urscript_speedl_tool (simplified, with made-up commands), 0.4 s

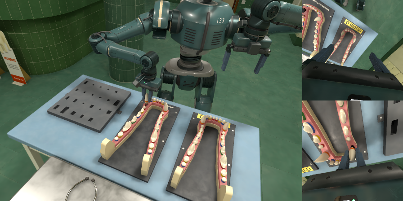R 20 610 736, 0 100 0, -91 0 41, 19. L 351 357 632, 0 100 0, 100 0 -8, 110. Base. Camera 677, 4 64 76, 100 -6 0

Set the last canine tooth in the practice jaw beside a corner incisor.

right: speedl(in_tool([0.001, 0.002, 0.025, 0.00, 0.00, 0.00]), a=5)
right: rq_move(255)
left: speedl(in_tool([0.000, 0.000, 0.000, 0.00, 0.00, 0.00]), a=5)
left: rq_move(0)
set_base([0.000, 0.000, 0.000])
